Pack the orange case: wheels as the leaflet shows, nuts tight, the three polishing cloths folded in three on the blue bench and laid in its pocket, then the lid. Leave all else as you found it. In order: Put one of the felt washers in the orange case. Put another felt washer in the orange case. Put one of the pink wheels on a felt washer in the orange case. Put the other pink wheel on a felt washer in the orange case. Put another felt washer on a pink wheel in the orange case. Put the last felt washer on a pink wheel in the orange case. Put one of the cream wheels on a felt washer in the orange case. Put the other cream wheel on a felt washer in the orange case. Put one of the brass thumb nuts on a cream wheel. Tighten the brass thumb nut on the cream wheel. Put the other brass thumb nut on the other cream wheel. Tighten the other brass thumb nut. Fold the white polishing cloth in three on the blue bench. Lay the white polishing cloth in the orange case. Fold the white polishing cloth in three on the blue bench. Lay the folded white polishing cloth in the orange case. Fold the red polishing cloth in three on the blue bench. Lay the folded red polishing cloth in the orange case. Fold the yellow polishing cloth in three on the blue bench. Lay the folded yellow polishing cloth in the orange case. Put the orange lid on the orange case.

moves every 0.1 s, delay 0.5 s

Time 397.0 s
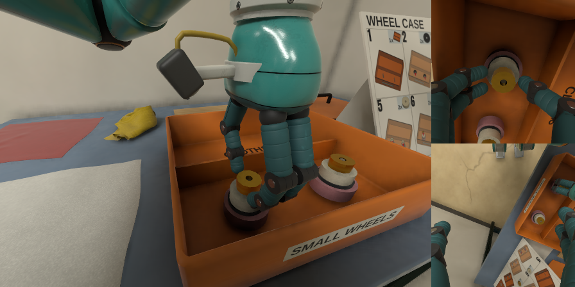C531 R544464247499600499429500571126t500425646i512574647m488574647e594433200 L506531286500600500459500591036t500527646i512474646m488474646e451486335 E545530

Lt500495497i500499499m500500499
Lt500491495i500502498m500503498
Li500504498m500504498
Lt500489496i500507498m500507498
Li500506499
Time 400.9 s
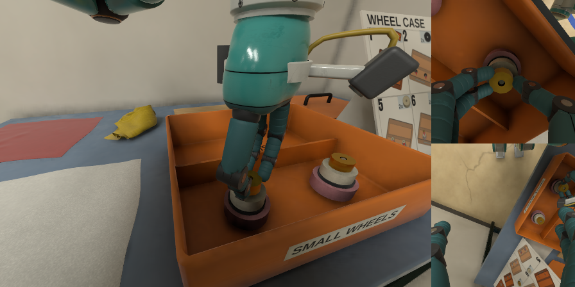C531 R544463247499600499429500571126t500425646i512574647m488574647e595433200 L506530286499600500432499426021t500520645i512482645m488481646e451475337 E545530

L501499500500542500500
L501499499500537500500
L501499499500529500500
L501499499500519500500
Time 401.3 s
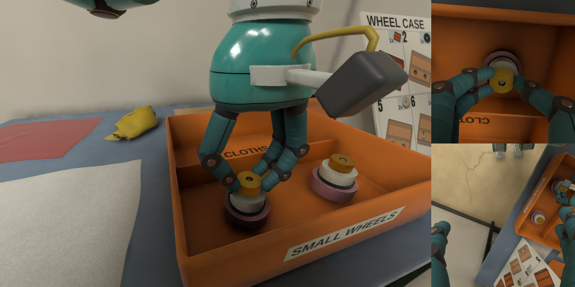C531 R544464247500600499429500571126t500425646i512574647m488574647e594433200 L506531286500600500402500478021t500520645i512482645m488481646e451474337 E545530

L501499499500510500500
hold
hold
L500500500500500500500
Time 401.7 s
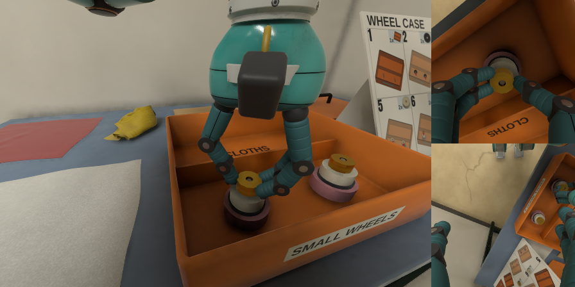C531 R544464247499600499429500571126t500425646i512574647m488574647e595433200 L506531286500600500407500536021t500520645i512482645m488482646e450473337 E545530

hold
hold
hold
L500500500
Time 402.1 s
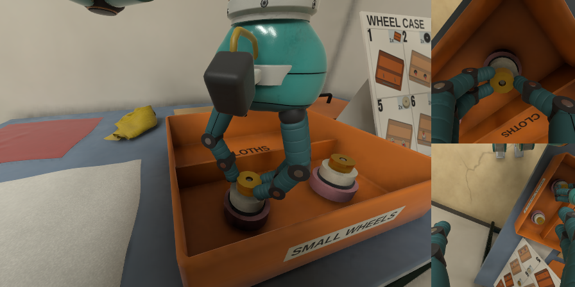C531 R544464247499600499429500571126t500425646i512574647m488574647e594433200 L506531286500600500413500549021t500520645i512482645m488482646e450473337 E545530

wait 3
Li500505499
Lt500495498i500502499m500503499
Lt500501500i500499500m500499500
Lt500502500i500499500m500498500
Lt500503500i500497500m500497500
Lt500504500i500496500m500496500
Lt500505500i500495500m500496500
Li500496501m500496500
Lt500502500i500497501
Li500498501
Lm500499501
L500500500500496500500i500499500
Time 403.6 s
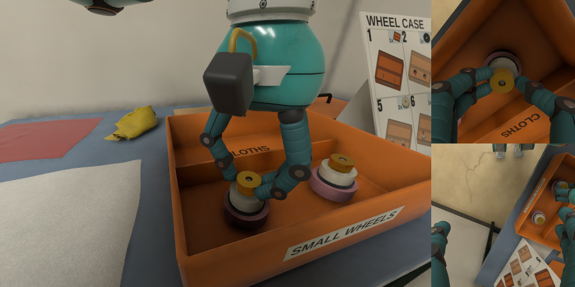C531 R544464247499600499429500571126t500425646i512574647m488574647e594433200 L506531287500600500412500548027t500523645i512479645m488478646e450473337 E545530

L501499499500489500500i500499500
L501499499500479500500
L501500499500470500500
L500500499500462500500
L500500500500458499500
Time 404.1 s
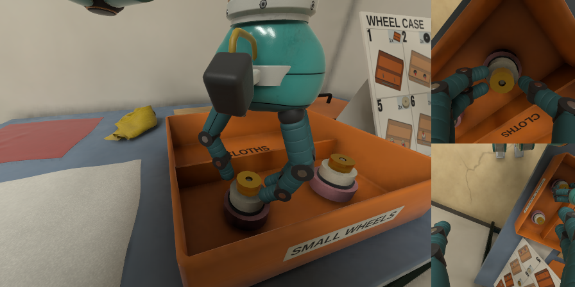C531 R544464247499600499429500571126t500425646i512574647m488574647e594433200 L506531287500600500412500548035t500527645i512475646m488474646e450473337 E545530

L500500500500456499500
L500500499499455499500
L501500499499454499500
L501500500500454500500
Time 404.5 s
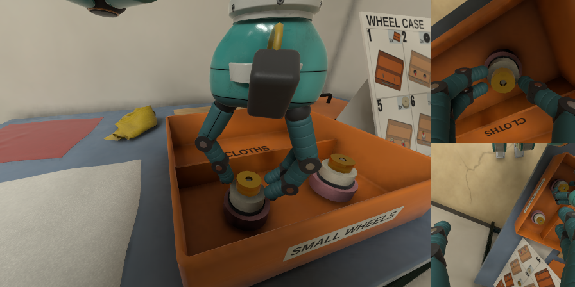C531 R544464247499600499429500571126t500425646i512574647m488574647e594433200 L506531286500600500402500520036t500527645i512474646m488474647e451474337 E545530

L501500500500455500500e502500500
L500500500500455499500
L500500500500454499500
L500500500499454500500
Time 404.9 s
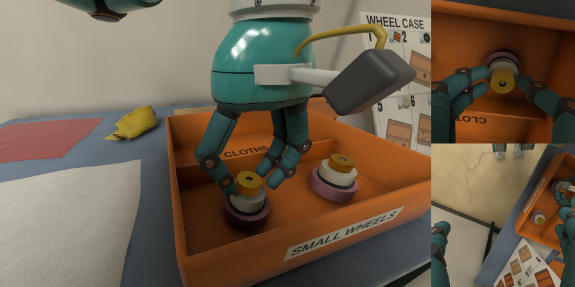C531 R544464247499600499429500571126t500425646i512574647m488574647e594433200 L506531286500600500414500448036t500527645i512474646m488474647e451476336 E545530

L500500500499455500500
L500500500500455500500
L501500500500454499500
L501500500500454499500
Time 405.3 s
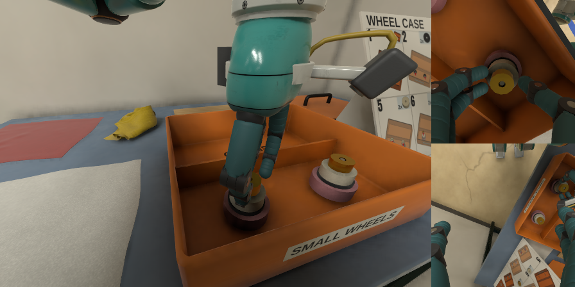C531 R544464247499600499429500571126t500425646i512574647m488574647e594433200 L506531286500600500459500409036t500527645i512474646m488474647e451476336 E545530

L500500500500455500500
L500500500500455500500
L500500501500455499500e499501500
L500500501500454499500
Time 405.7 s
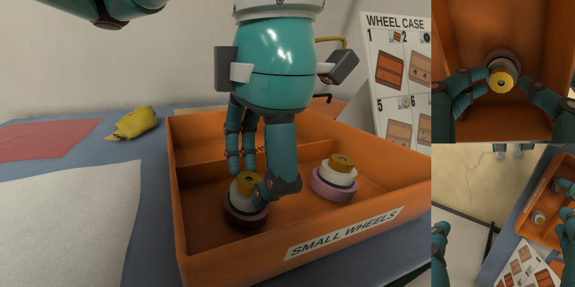C531 R544464247499600499429500571126t500425646i512574647m488574647e594433200 L506531286500600500535500406036t500527645i512474646m488474647e451479336 E545530

L500500501500454500500
L500500500499455500500
L500500500499455499500
L499500500500454499500
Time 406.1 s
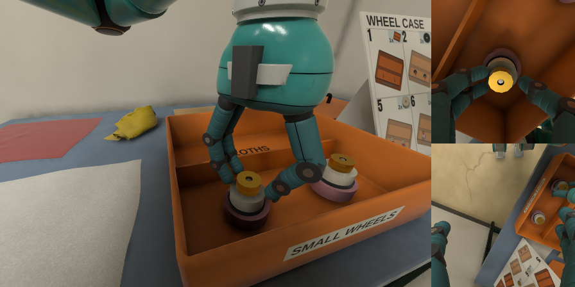C531 R544464247499600499429500571126t500425646i512574647m488574647e594433200 L507531286500600500582500442036t500527645i512474646m488474647e451480336 E545530

L500500500500455500500
L500500500500455500500
L500500500500454500500
L499500500500455500500e499501500
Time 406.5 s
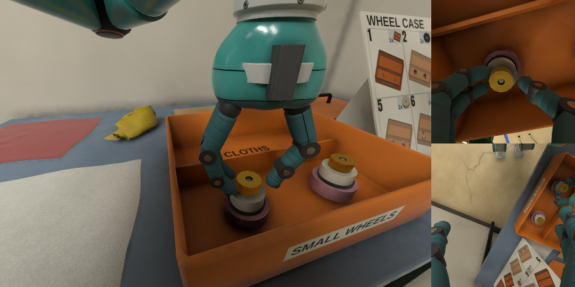C531 R544464247499600499429500571126t500425646i512574647m488574647e594433200 L507531286500600500600500508036t500527645i512474646m488474647e451481336 E545530

L500500501500455499500e498490502
L500500501500454499500e498488503
L499500500499457500500
L499500500499460500500
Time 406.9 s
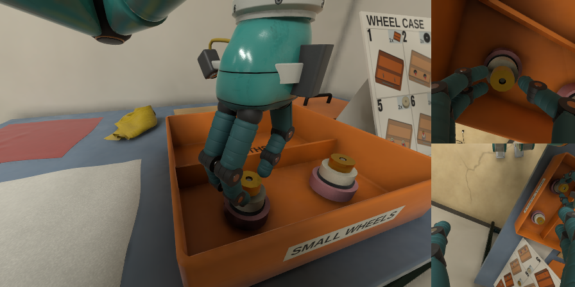C531 R544464247499600499429500571126t500425646i512574647m488574647e595433200 L506531286500600500566500575036t500527645i512474646m488474647e451484335 E545530

L500500500500468499500
L500500499500477500500
L500500499500487500500
L500500500500495500500
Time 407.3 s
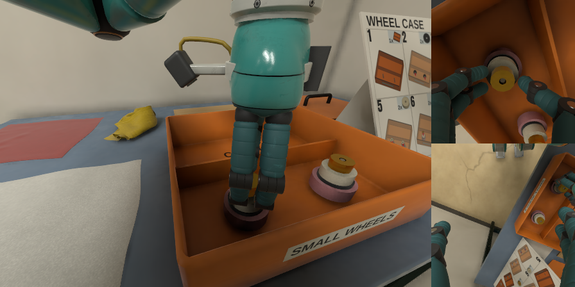C531 R544464247499600499429500571126t500425646i512574647m488574647e595433200 L506531286500600500503500600036t500527645i512474646m488474647e450482336 E545530

hold
hold
Lt500499500m500502500
Lt500491500i500509500m500510500
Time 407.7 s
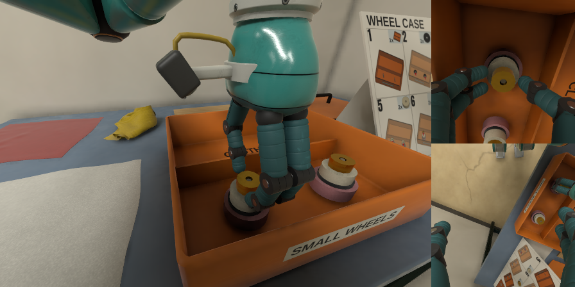C531 R544464247499600499429500571126t500425646i512574647m488574647e594433200 L506531286500600500463500593036t500527645i512474646m488474647e451483335 E545530

Lt500498500i500501500m500502500
Lt500495498i500504499m500505498
Lt500501500i500505500m500506500
Li500504500m500505500
Li500504501
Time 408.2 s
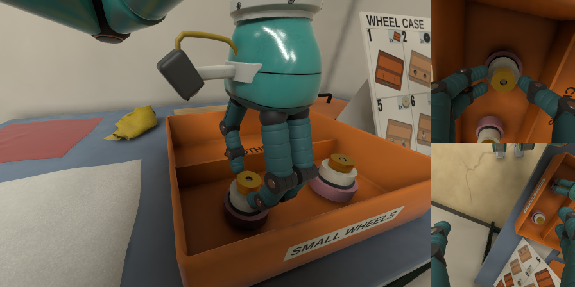C531 R544464247499600499429500571126t500425646i512574647m488574647e594433200 L506531286500600500459500591035t500527645i512474646m488474647e451483335 E545530

Li500504500m500499500
Lt500498499i500501500m500503499
Lt500494498i500502498m500505498
Li500502499
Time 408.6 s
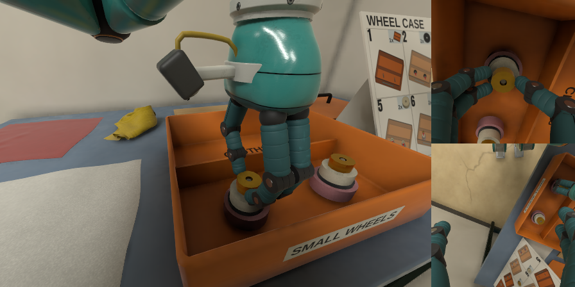C531 R544464247499600499429500571126t500425646i512574647m488574647e594433200 L506531286500600500459500591025t500523645i512480646m488481647e451483335 E545530

Li500503499m500506499
Lt500494498i500504499m500506498
L500500500m500507498
Lt500493498i500504499
Lm500507498
L500500500500504500500i500504499
L500500500500511500500t500493498
L500500500500520500500
L500500500500530500500
L500500501501538500500
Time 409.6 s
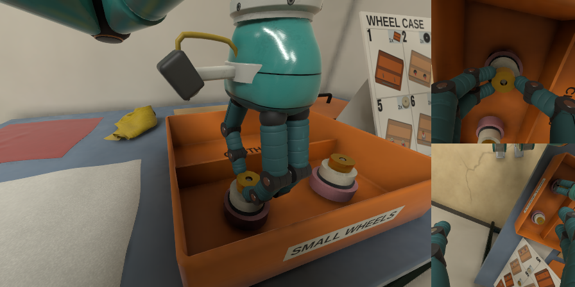C531 R544464247499600499429500571126t500425646i512574647m488574647e594433200 L506531286500600500459500591021t500522645i512484646m488483647e451483335 E545530

L500500501501543501500
L500500501501545501500
L500500501500545500500
L500500501500545500500
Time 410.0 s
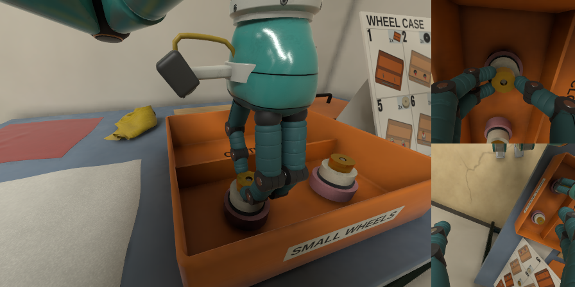C531 R544464247499600499429500571126t500425646i512574647m488574647e594433200 L506531286500600500481500598021t500522645i512484646m488483647e450482336 E545530

L501500501500546501500t500492498i500506498m500509497e501493501
L501500500501546501500t500491497m500510496
L501500500501546500500
L501500500500545500500i500507497
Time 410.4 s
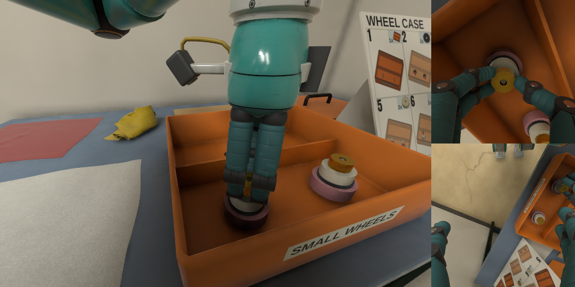C530 R544464247499600499429500571126t500425646i512574647m488574647e594433200 L506531286500600500544500590021t500521645i512484646m488483647e450481336 E545530

L501500500500546500500m500510497
L501500500500546500500
L501500500500545500500
L501500499500545500500
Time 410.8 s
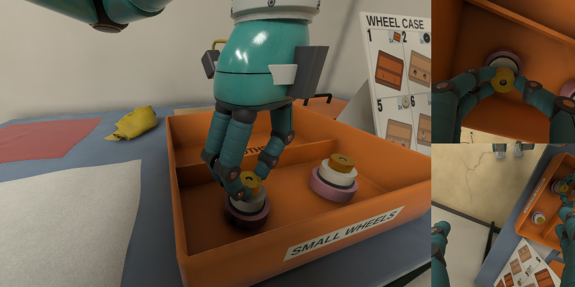C530 R544464247499600499429500571126t500425646i512574647m488574647e594433200 L506531286500600500591500541021t500521645i512484646m488483647e451478336 E545530

L501500499501546500500
L501500499501546500500
L501500499500545501500
L501500499500546501500
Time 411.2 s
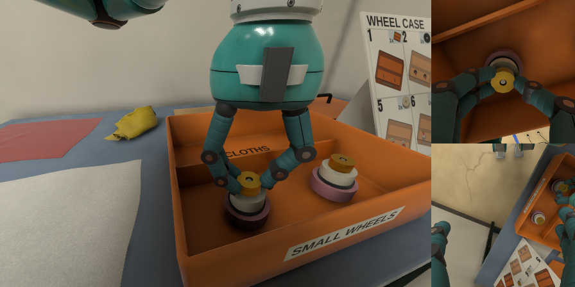C531 R544464247499600499429500571126t500425646i512574647m488574647e595433200 L506531286500600500596500474020t500521645i512484646m488483647e450477336 E545530

L501500499500546500500e500494501
L500500499500546500500
L500500499500546500500
L500500499500545501500
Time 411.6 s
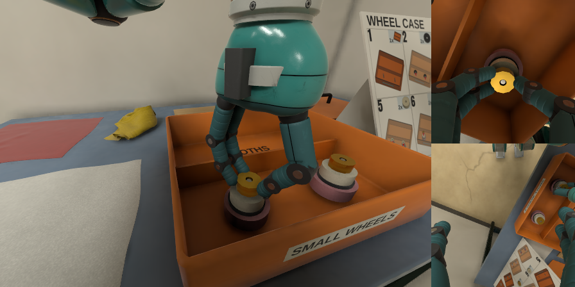C531 R544464247499600499429500571126t500425646i512574647m488574647e595433200 L506531286500600500558500418020t500521645i512484646m488483647e451476336 E545530

L500500499500545501500
L500500499500546500500
L500500499500546500500
L500500499500546501500
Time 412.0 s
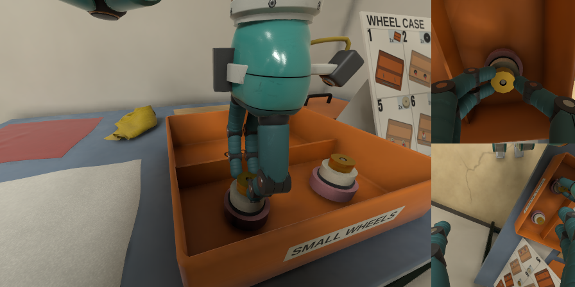C531 R544464247499600499429500571126t500425646i512574647m488574647e595433200 L506531286500600500492500400020t500521645i512484646m488483647e451474337 E545530

L500500499500546501500
L499500499500546500500
L499500499500545500500
L499500500500543501500e500494500
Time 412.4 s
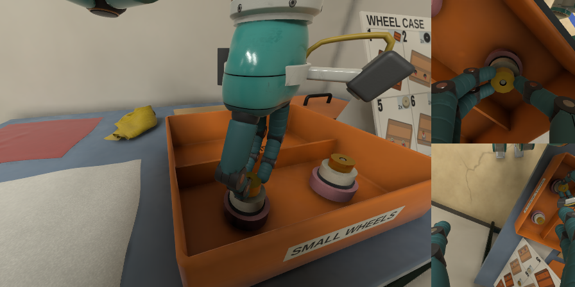C531 R544464247499600499429500571126t500425646i512574647m488574647e594433200 L506531286500600500437500422020t500521645i512484646m488483647e451473337 E545530

L499500500500540501500
L499500500500532500500
L499500500500523500500
L499500500500514500500i500506498m500511496
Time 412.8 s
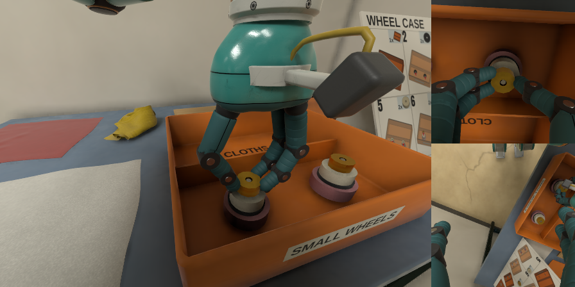C531 R544464247499600499429500571126t500425646i512574647m488574647e594433200 L506531286500600500401500489020t500521645i512484646m488483647e450472337 E545530

hold
hold
Lt500492498
Lt500496499i500503499m500505498
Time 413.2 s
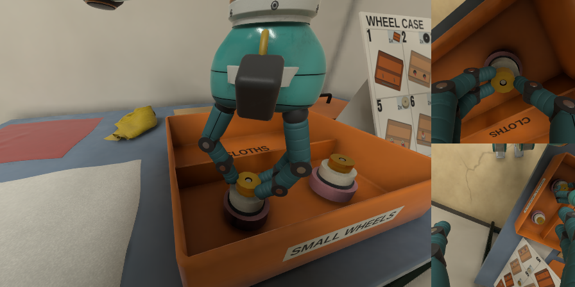C530 R548466247499600499429500570126t500425646i512574647m488574647e600435200 L510533286500600500407500537020t500521645i512484646m488483647e454473336 E545530

Lt500501500i500499500m500499500
Lt500502500i500498500m500498500
Lt500503500i500497500m500497500
L500500500t500504500i500497500m500497500
Lt500504500i500494500m500493500
Lt500502500i500494500
Lm500496500
Lt500501501
